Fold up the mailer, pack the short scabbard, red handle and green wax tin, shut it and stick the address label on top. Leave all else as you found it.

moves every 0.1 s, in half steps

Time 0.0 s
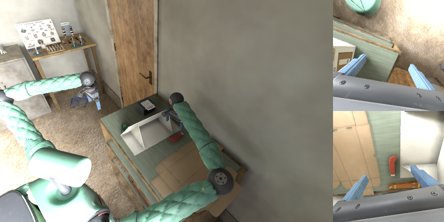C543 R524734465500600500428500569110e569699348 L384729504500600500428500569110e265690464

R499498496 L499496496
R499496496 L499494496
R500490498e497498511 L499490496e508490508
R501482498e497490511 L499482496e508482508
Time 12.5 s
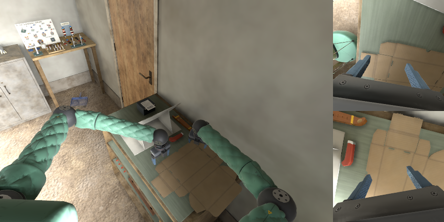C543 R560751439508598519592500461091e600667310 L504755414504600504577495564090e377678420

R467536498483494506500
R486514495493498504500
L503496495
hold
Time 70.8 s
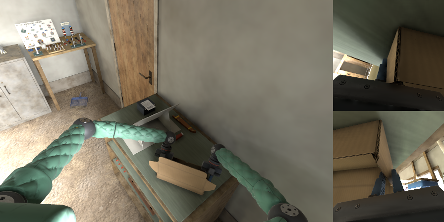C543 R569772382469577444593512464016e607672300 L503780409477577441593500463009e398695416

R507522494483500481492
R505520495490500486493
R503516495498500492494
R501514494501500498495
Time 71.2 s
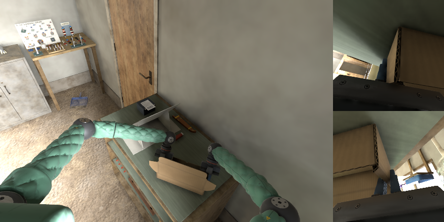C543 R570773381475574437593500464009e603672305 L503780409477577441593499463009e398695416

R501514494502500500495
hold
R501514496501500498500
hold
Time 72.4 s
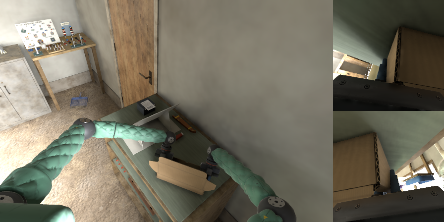C543 R570777382475574437593500464009e602674306 L503780409476577441593500463009e399695416

R498536492 L495524489
R498540490 L495530489491500504500
R498544490 L497538488491498504500
R497540488
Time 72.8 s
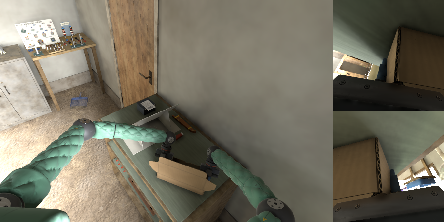C543 R570780382477578441593500464010e601676306 L503780409477577441593500463010e400695416

R497538486491502504505 L497538486489498505505
hold
hold
hold
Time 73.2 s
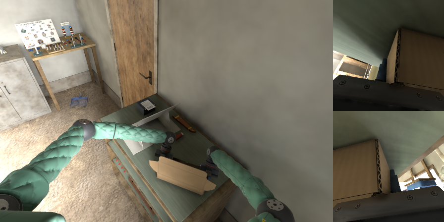C543 R570780383478579443593499464009e601676306 L503780409477579443593500463010e400696416

hold
hold
hold
hold
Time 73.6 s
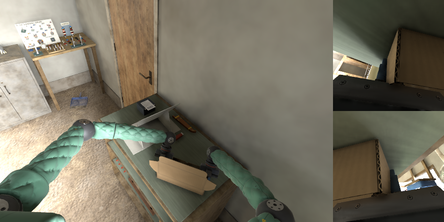C543 R570781383478579443593499464009e601676306 L503780409477579443593500463009e400696416

R496532484485502508510 L496534484485500506518
R496532484485502508509
hold
R496530483483500506500 L494532485
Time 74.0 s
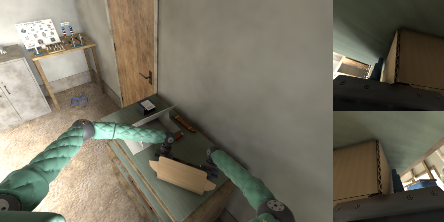C543 R570781383478580444593500464018e602676305 L503781409479579443593499464027e399696416

hold
hold
L492528485
R498524482 L493514487486502510500
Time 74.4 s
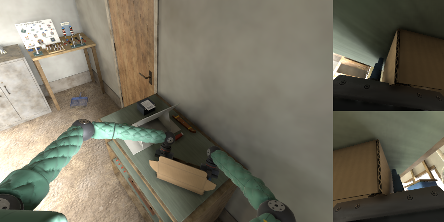C543 R570781383477580444593501463018e602676305 L503781409479580443593498464027e399696416

R498516482e477520522 L494494491490502509500e516498500
R498510482 L498460499497502505500
R498504482483500504482 L503420503504500501503
R498504482 L510396506514492499500e492446516
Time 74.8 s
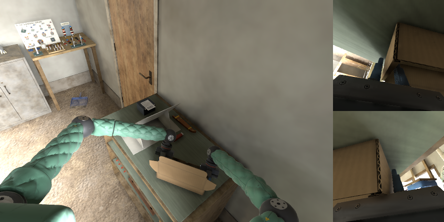C543 R570780382477578442593500463018e603674304 L504773410479581445593500464030e396691418

L517394502521484501500e500442516
L524406496521476503500e507450513
R499508486 L531428490520472505500
L533444490518470508500
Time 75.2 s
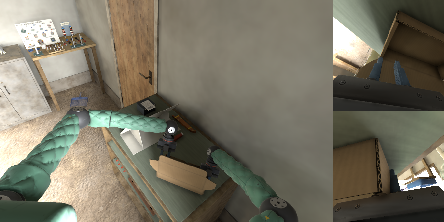C543 R570780382477577441593500463009e603674305 L508756410485587454597505477030e393679421

L534450488518468508500
L534456488516468506500
L534454488516468506500e534472504
L532456488516466508500
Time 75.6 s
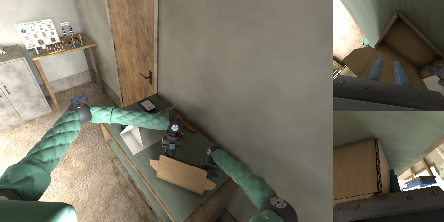C543 R570780382477577441593500463009e603674305 L516744408490593464599513505030e396672422

L532454486518466508500
L530456487518466506500
L530456487516466506500
L529458483516466506500
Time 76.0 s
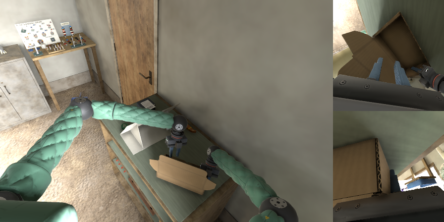C543 R570780382477577441593500463009e603674305 L523734406493596474593516532030e401665423

L528458481515466504500e537474499
L528458479515466503500e537470499
L528456479515466503503
L525462477513466503500
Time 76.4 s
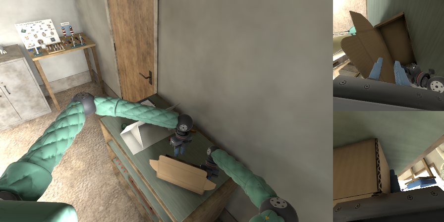C543 R570780382477577441593500463009e603674305 L529726402496599483581513556031e406657423

L525460475513464501500
L522462474512464499500
L524460472514464499500
L521464468512464499500
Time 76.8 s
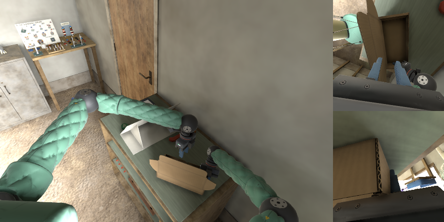C543 R570780382477577441593500463009e603674305 L534717397499600492563507577033e411651423

L521466466512464499500e537478493
L517478453510466500500e542484494
L516490440506470501500e543496492
L511502442502478500500e535504493
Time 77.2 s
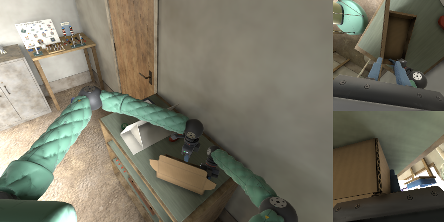C543 R570780382477577441593500463009e603674305 L539713388500600499542501591033e418646422

L505506453500488500500e528514495
R497508488 L502502473500494500500
hold
hold
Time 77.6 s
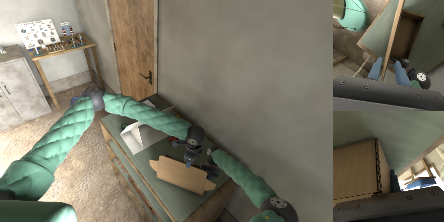C543 R570780382477577441593500463009e602673305 L540714381500600500536500593033e421647421

hold
L498498499
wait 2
L495498497
hold
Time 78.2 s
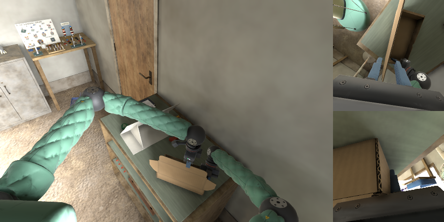C543 R570780382477577441593500463009e602673305 L539714381500600500536500593033e420647422

L498498499
hold
hold
L498516499500500500496
L498534500500500500485
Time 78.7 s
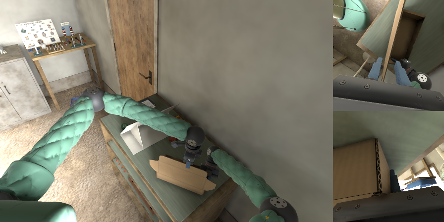C543 R570780382477577441593500463009e602673305 L539717381500600500536500593028e420648422

L498552500
L498560500500502500481
L498554499
L498544499e509528496
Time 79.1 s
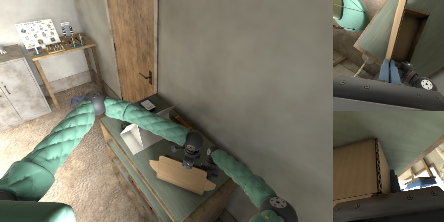C543 R570780382477577441593500463009e602673305 L539724382500600500537500593002e421654421

L496544499500500500500e508524498
L495542497498500500500
L490542486487500505500
L485542473474500512500
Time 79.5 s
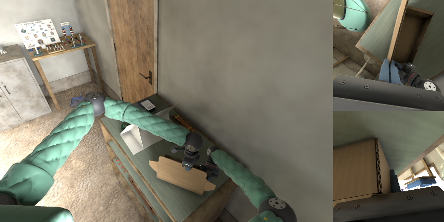C543 R570780382477577441593500463009e602675306 L539726381500600497537503593002e421655421

L480542462466500514500
L479542456465500515500
L478544454463500517500
L479546458463500515500
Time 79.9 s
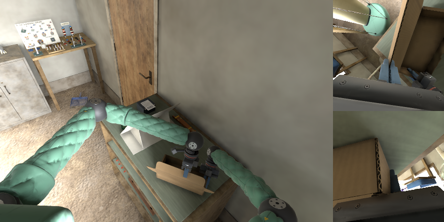C543 R570780382477577441593500463009e602674305 L535730371488594468535535587002e421664421

L482548459465500515500e507562488
L483548463468500514500
L483546465470500513500
L483546465468500514500
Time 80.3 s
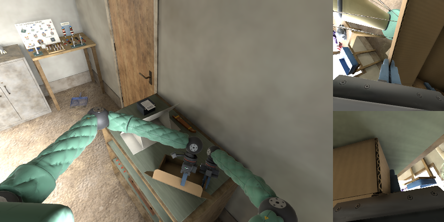C543 R570780382477577441593500463009e602674305 L532738363478580444530560574002e421676418

L484546469468500514500
L488538474472500513500
L494512493491500504500
L503482514513500495500e508472506
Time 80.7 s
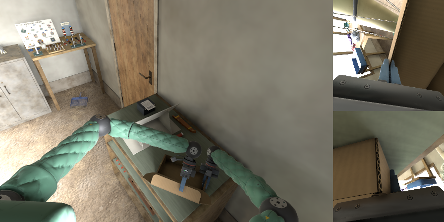C543 R570780382477577441593500463009e602673305 L531744360474569433526572565002e421686416

L510462531528500489500
L513458538535500485500
L514464540534500486500
R498508490491500504510 L511474536528500489515
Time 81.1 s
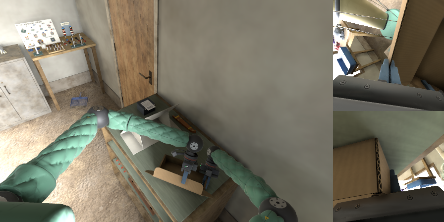C543 R570780382477577441593500463009e602674305 L533735367481585451531553579002e421674419

R498504490 L509482527519500493500
R498500490490500502511 L504490517510500498533
R498496490 L502490510
R498494492492500502510 L501484506
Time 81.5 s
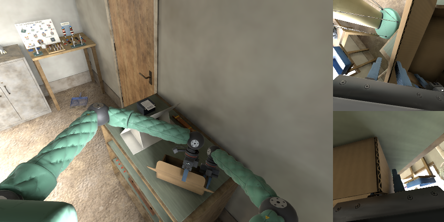C543 R570779382476576439593500463029e602674305 L535733371482588456532548582035e421670420

R496490493 L498488500
R497488495
hold
hold
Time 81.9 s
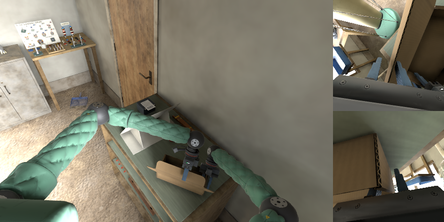C543 R570778381476574438593500463030e603673305 L535732371482588456532547582035e421669420

hold
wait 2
R499498496
hold
hold
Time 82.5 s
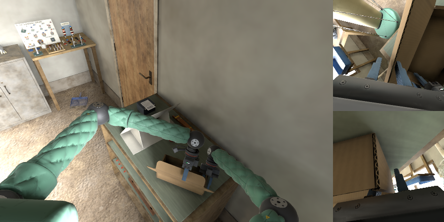C543 R570778381476574438593500463030e603673305 L535732371482588456532547582035e421669420

hold
R500482502506500499503 L499482506
R501462506509502496507 L502462518500502498505
R503436514517502492500e510462498 L498438533501504498500e503470503
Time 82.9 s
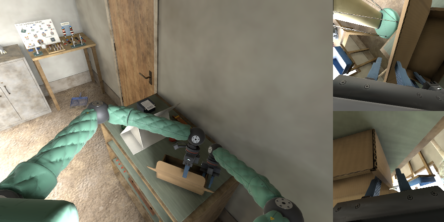C543 R571774382476577441593500463037e605671303 L536728373483588456533547582035e421668420

R500420518520504491504e515450492 L485428547503506497511e493460506
R500422525518516489500e511460493 L456440558505512495500e464468511
R495444530514528490500e502480500 L424466562508520492505e435482514
R490464535510534491500 L406482564510524489500e416490512
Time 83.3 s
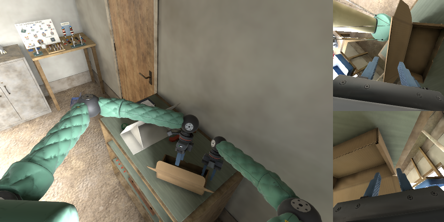C543 R571759388476586456586498450041e609659299 L524716386483591463544541580051e411659423

R490476533506534492505 L404488562510524489505e420488509
R489486531503534495500 L406492560508524492500e417492506
R491490529501536496500 L406490560510524491505e416492502
R493490529503538495500 L409488559510524489500e413492499
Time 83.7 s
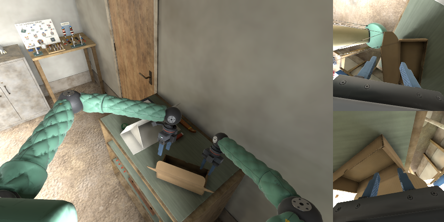C543 R569756394470588463573496431046e610658298 L507715398484594471559533574061e390656424

R492494527503538495504 L407490558510524489505e412496495
R492494527501536496500 L405490558510524491500e409496491
R491494529501536496500 L405488558510524491505e415492488
R490496527501536496500 L409490557508522492500e418494485
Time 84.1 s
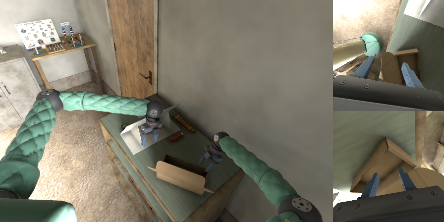C543 R567756402464590475548495412050e610658298 L484713413487597481575522562071e367653422

R494494528501536496503 L409490559510522491505
R495494530503536495500 L410490561510524489500
R494494528503538495500e488504517 L409488557510524489505
R494496526501538496500 L409488557510524491500
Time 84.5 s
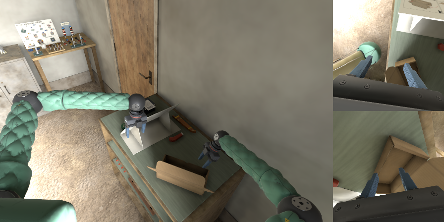C543 R566755408462591485525494403053e609657299 L467711425492599489585513551081e345652415

R496494528501536496504 L412488554510524491505
R496496528503536495500 L412490554510524489500
R496494528503536495500 L415488556510522489500e429498464
R496494528501536496500 L434490541509516494500e453492474
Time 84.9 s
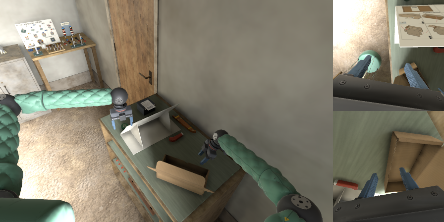C543 R564754415462593497495495400057e609656299 L445709438499600498594502535086e325651406

R496494528501536496504e483500525 L459492526505510497500
R498496527501536496500e482496527 L482494513503506497500
R499492529503536495500e482492527
R498496525503536495500
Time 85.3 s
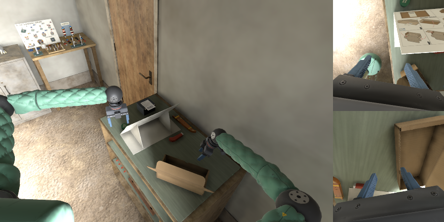C543 R564754421466594506471496404061e608653302 L442709441500600500595500531086e320650403

R496492526503536495504
R494494526501538496500
R496494526501536496500e476492535
R498492527501536496500 L499496496
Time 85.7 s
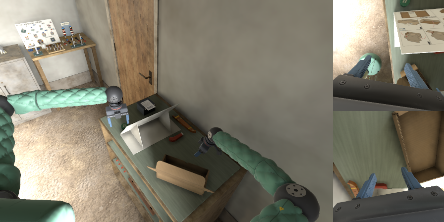C543 R563753428473595517444499417065e606649305 L442709441500600500595500531086e320650403

R499492523501532496500
R499494513501520496500
R500496502501506498503
hold
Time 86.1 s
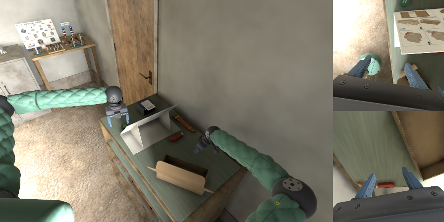C543 R562753431477595520434500425068e604645307 L441709441500600500595500531086e320650403

hold
hold
hold
hold
hold
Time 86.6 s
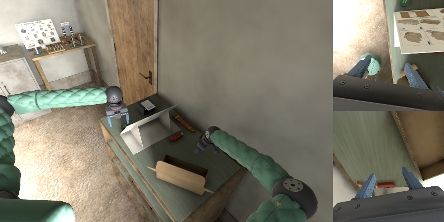C543 R562753431477595520434500425068e604645307 L442709441500600500595500531086e320650403

hold
R503496495 L503496495
hold
hold
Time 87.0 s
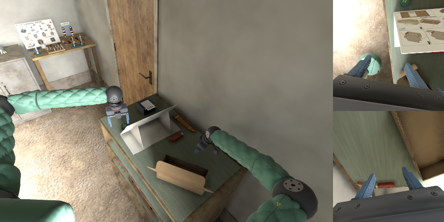C543 R563753431477595520434500425068e604645307 L442709441500600500595500531086e320650403

hold
L501496498
hold
L501496496 B501503499
B503510497
B506517494
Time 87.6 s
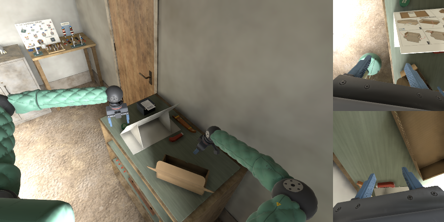C543 R562753431477595521434500425068e603645308 L442708442500600500595500531086e319650405

B509523492
B511529491
B512535490
B514540488
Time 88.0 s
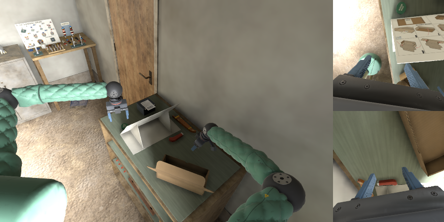C543 R560753437477595521432500426068e596646314 L440709451500600500596500529086e316650418

B516544486
B518547485
B519549485
B518550485
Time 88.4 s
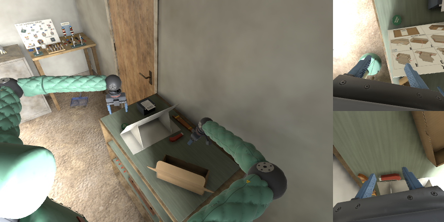C543 R555753450479595522429500430068e587646323 L435709469500600500597500524086e311650440

B518551484
B518548485
B518548486
B516543487
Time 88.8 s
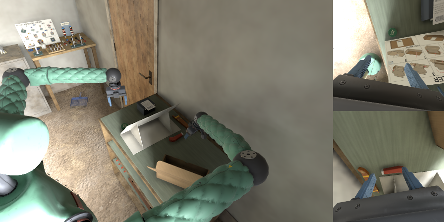C543 R550753462480595523426500433068e577645334 L432709486500600500598500520086e307650463

B515539487
B513535489
B511530491
B508523493
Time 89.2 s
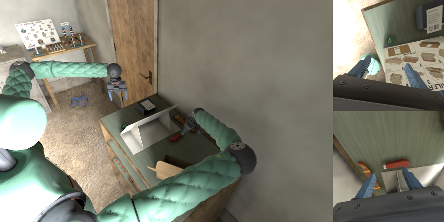C543 R548753471480595524424500436068e570645341 L430709499500600500599500516086e305650480

B506516495
B503509497
hold
hold
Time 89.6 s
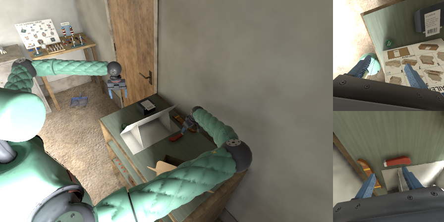C543 R547753474481595524423500436068e568645344 L430709503500600500599500515086e304650485

hold
hold
hold
hold
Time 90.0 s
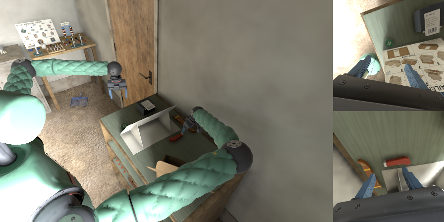C543 R547753473480595524423500436068e568645344 L430709502500600500599500515086e304650485

hold
hold
hold
R510500506 L501512494500496500500
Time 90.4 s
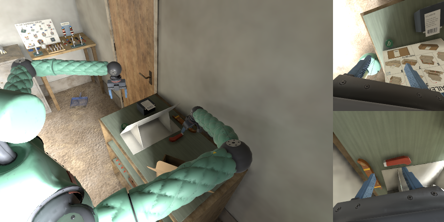C543 R547753473481595524423500436068e568645344 L430709503500600500599500515086e304650485

R522506521 L501534496500490500500
R537514540 L503564495500482500500
R549520556500502500500e460560565 L505584497500474500500
R555524565e449564578 L505598495500472500500
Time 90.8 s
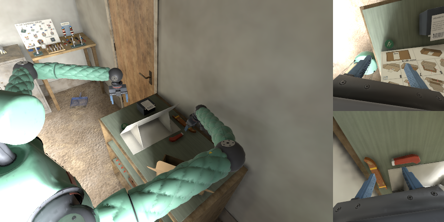C543 R555756482480595524423500437068e564653351 L430722502500600499596500528086e305654485

R554520561e445566577 L504598493502472500500
R544514545e449560568 L503600489502470500500
R529506526 L506594490502470500500
R514500507 L504592491500472500500e537538509
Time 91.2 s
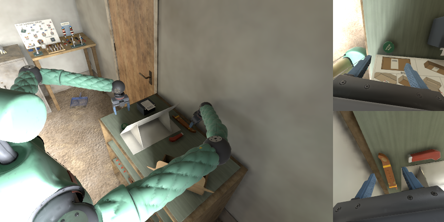C543 R564760493480595524422499437068e557660361 L432744502500600500588500548086e308661486

R504498499 L504592491500474500500e537536509
L504570493502480500500
L503546495502486500500
L500520498
